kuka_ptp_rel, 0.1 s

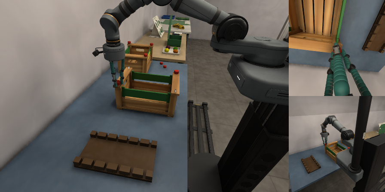R joints 1 -5 59 67 -19 63 113, 685 19 959, -1 -3 -100, -82 58 0, 29. Torso joints 873. Base. Camera 397 684 1361, 17 -81 -56, -97 -22 3

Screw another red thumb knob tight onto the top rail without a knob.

PTP_REL {A1 -1.19, A2 1.64, A3 0.19, A4 -0.44, A5 -0.01, A6 0.39, A7 9.72}
GRIP(25.6)
